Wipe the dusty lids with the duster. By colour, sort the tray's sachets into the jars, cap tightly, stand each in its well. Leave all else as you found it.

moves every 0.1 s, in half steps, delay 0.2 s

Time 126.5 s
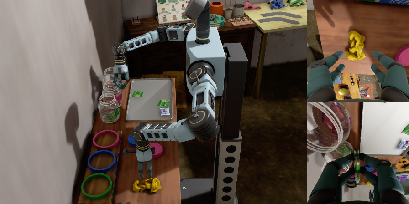C535 R435769674500593464600499500001t519491630i519508629m481509630r481491629e503713727 L473785523500600499497501600066t519541631i519459631m481459631r481541631e533695490

R429494426489500502500
R446512443491500502500
R467530465494502502500
R486538483
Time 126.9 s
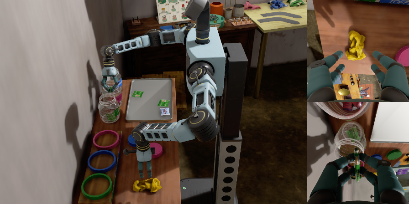C535 R420765659501590457600499500001t519491630i519508629m481509630r481491629e491714714 L473785523500600499497501600066t519541631i519459631m481459631r481541631e533695490

R496536495
R501524502
R503512503
hold
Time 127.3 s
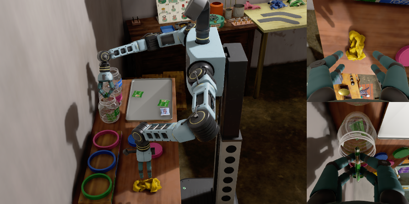C535 R416771654500589455600499499001t519491630i519508629m481509630r481491629e487716707 L473785523500600500497500600066t519541631i519459631m481459631r481541631e533695490

hold
R501500502
hold
hold
Rr500508497
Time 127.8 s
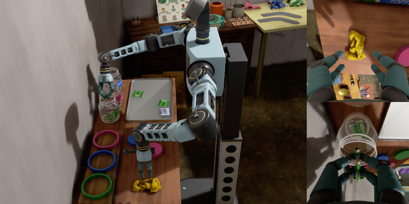C535 R416772654500589455600500499001t519491630i519508629m481509630r481491629e487717707 L473785523500600500497500600066t519541631i519459631m481459631r481541631e533695490

Rt500500499i500498499m500498499r500503499
Rt500492501i500508501m500507501r500493501
Rt500486501i500515501m500514501r500486501
Rt500486501i500516501m500515501r500484501
Ri500511501m500511501
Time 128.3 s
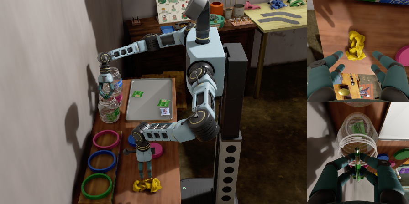C535 R416772654500589455600500499004t519489630i519509629m481510630r481490630e487717707 L473785523500600500497500600066t519541631i519459631m481459631r481541631e533695490

Rt500497500i500505500m500505500r500495500
hold
R504496502
R505484503
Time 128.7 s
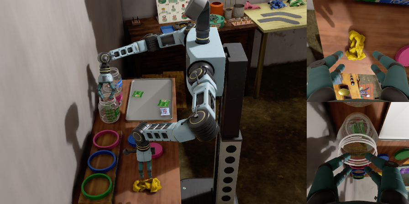C535 R416772654500589455600500499032t519476631i519524631m481524631r481476631e487717707 L473785523500600500497500600066t519541631i519459631m481459631r481541631e533695490

R507470508i500499500
R518460524504502499500
R533458545510504499500
R553468571514506498500
